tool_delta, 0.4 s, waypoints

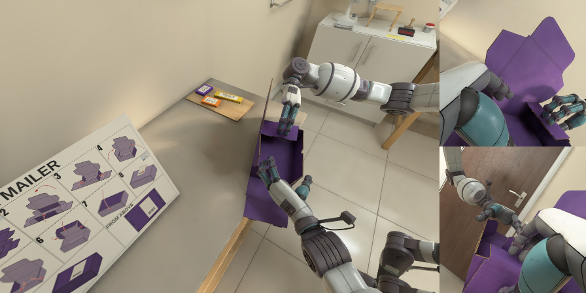R 261 547 598, -18 85 -49, -31 -53 -79, 56, tips 21 20 153, 30 96 155, 6 96 154. L 230 545 398, 32 25 92, 91 18 -37, 116, tips 21 9 153, 30 -123 155, 9 -131 154. Base. Camera 1416, 2 74 68, 100 -2 0

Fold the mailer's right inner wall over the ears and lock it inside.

R499500501500500500499t500502501i500500500m500499500 L497492502499500497490t500493501i500505500m497502500 B500500500
